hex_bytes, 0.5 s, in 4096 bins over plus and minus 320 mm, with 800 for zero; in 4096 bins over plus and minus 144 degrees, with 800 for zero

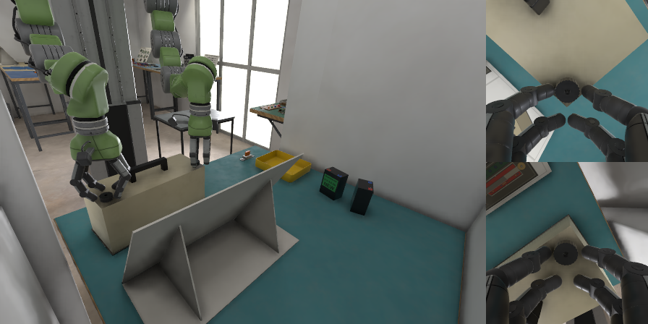R -303 330 464, 0 100 0, -96 0 -29, 33, tips 19 -25 147, 18 25 147, -18 15 144, -18 -14 144. L -109 330 650, 0 100 0, -8 0 100, 30, tips 19 24 146, 18 -22 146, -18 -9 142, -18 9 142. Base. Camera 494, 3 45 89, 100 -7 0

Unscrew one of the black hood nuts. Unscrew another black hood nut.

84279C7FF800803B90BFE7FF8107FD8007F97FF8008108078007EF80484379A8007FF800B8AC1F8007FF8048007F98008007AF81C80085181C800800800
